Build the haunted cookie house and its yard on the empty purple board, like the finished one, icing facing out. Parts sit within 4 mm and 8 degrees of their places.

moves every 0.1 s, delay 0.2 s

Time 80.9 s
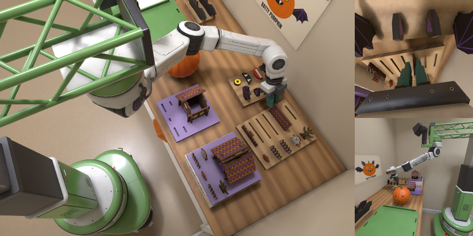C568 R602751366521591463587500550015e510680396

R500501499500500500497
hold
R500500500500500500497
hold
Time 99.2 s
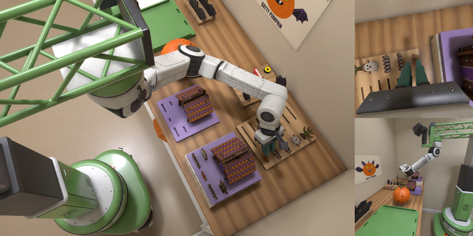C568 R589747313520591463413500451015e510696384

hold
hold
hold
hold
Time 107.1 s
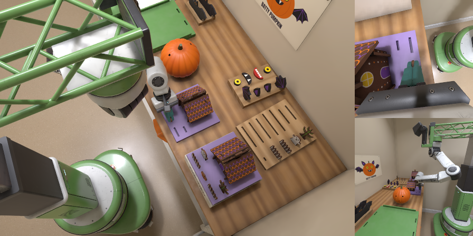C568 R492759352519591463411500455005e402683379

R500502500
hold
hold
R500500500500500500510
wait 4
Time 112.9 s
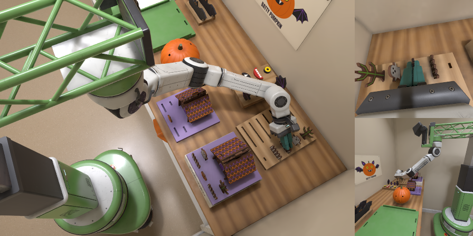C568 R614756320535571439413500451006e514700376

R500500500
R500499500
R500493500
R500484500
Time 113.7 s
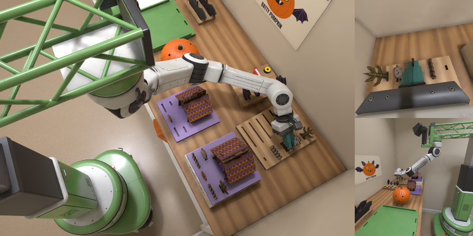C568 R613747320535571439413500450005e514698378

R466460505e475490527
R459465506500501500500e469494525
R453472507e464497523
R450477508e460499521
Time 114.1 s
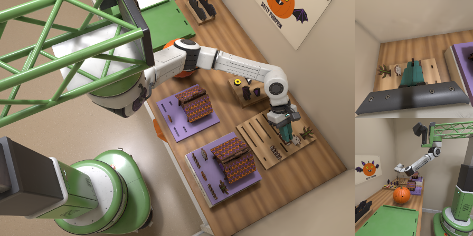C568 R602730322535571439413500450005e507692389

R448483508499502500500e457501517
R447487507e455502514
R447489507
R446490508500501501500
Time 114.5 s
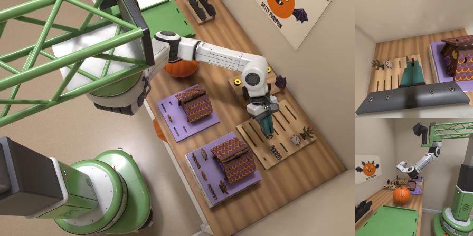C568 R581721325535571438413501451005e490692398

R446490509
R446491508500502501500e449497505
R446491508e447495503
R446491508e444494499
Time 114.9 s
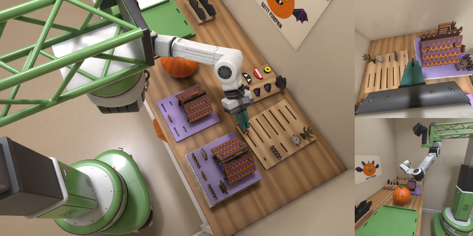C568 R558716328534571438412501452005e469693402

R446491509500502500500e441493495
R446493509e439491490
R446498508e436490484
R446504508
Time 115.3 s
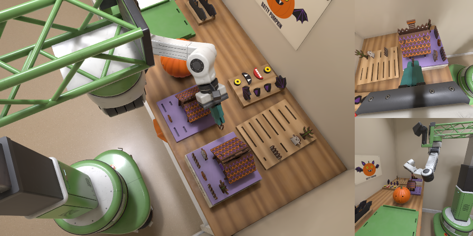C568 R538713331534571438412501453005e446691401

R449513508500502501500
R452523508
R460534507
R468543506
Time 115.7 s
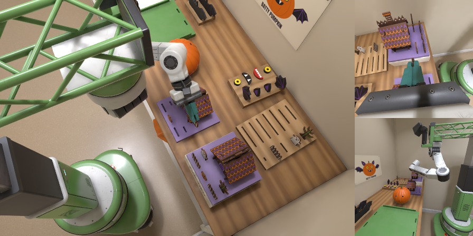C568 R516715335533571438411501454005e418686392

R478549504
R485551503
R492546501
R497540501500500500500
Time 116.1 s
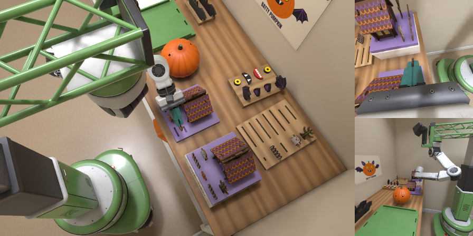C568 R501734337532571437411500455005e401685377

R499529501
R500519500
R500509500
hold
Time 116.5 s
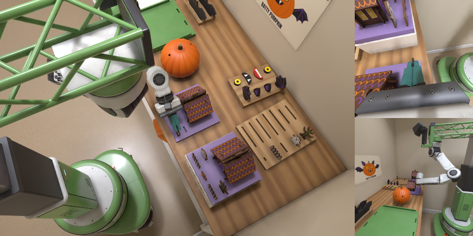C568 R500750337532571437411500455005e401690372

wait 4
R500500500
R500502500
R500503500
R500504500
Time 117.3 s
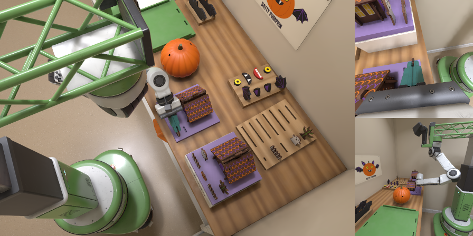C568 R500751337532571437411500455005e401690371

R500505500
R500506500
R500505500
R500505500
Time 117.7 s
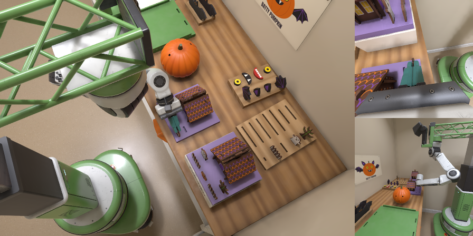C568 R500753337532571437411500455005e401691371

R500505500
R500505500
hold
hold
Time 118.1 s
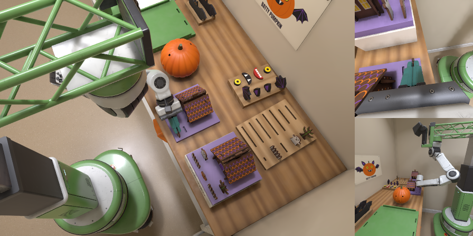C568 R500755337532571437411500455005e402692371

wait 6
R499500500500500500510
hold
hold
hold
hold
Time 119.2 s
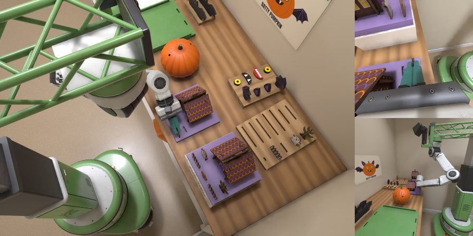C568 R500756337532571437411500455007e402692371

hold
hold
hold
hold
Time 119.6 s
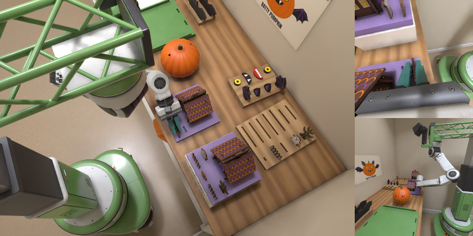C568 R500756337532571437411500455015e402692370

R498494504
R495487510
R492476516
R491467518
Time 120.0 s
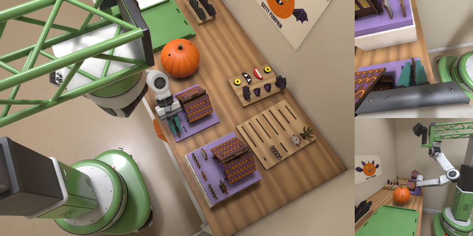C568 R500756337532571437411500455015e401691371

R493456514
R497450508
R505454501
R514463497501500500500
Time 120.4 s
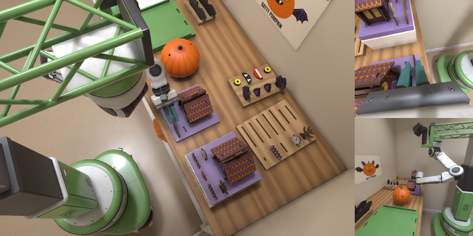C568 R496742344532571437411500455015e397683373

R529475493501500501500
R541485490501500501500
R551495488502499501500
R554502487503499501500
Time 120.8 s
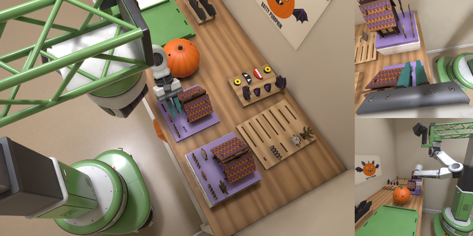C568 R500726344531572438411500455015e401679382

R556508487503499501500
R556511487502498501500
R555513487502498501500
R554514487503499501500
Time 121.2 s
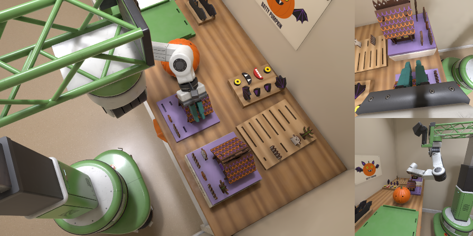C568 R524726339530575441411500455015e427687397

R555514488504499501500
R555515488
R555515488503498500500
R554515488503498501500e559503493
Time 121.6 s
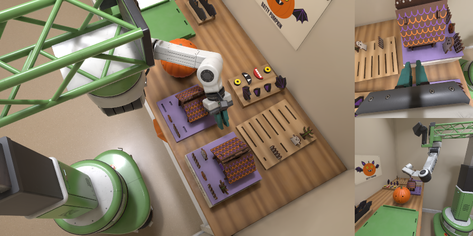C568 R547731333529577444412499453015e456694401

R555514488503498501500e559499491
R555515489503499501500e556498488
R555515489503499500500e554497484
R553515489503499500500
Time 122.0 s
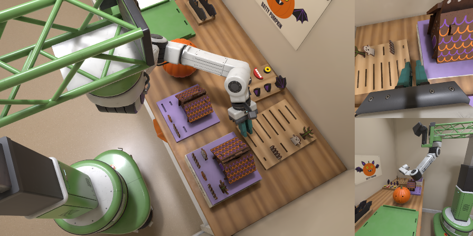C568 R570737328528580447412499452015e481696398

R547516489
R539516489
R525515491
R513513494
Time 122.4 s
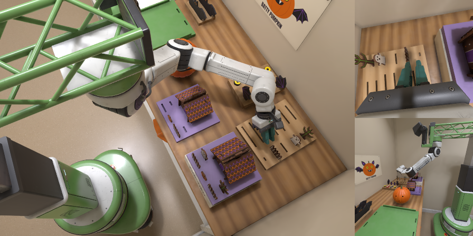C568 R590742323528582449413499451015e502695390

R505508498
R502503500
hold
hold
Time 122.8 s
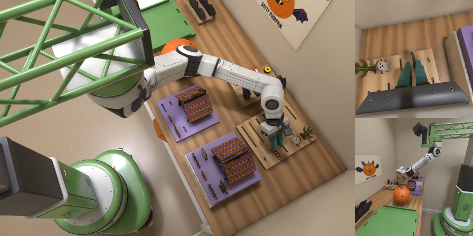C568 R599748319528582450413500451015e509696385

R502505497
R503511493501499500500
R505515491e507502493
R505515491500500500496
